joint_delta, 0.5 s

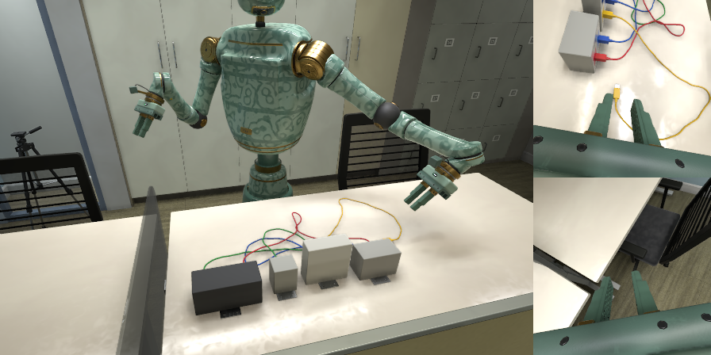R joints 14 14 -3 134 56 -127 57, 457 -261 274, 64 0 -77, 0 -100 1, 27. L joints -29 45 64 57 131 -126 -67, 131 658 148, 46 -46 -76, -71 -70 0, 26. Torso joints 394. Base. Camera 1051 785 685, -70 -53 -48, -60 80 0

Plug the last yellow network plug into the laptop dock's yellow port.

R500500500500500500500500 L537481488472437540461500 B500500500
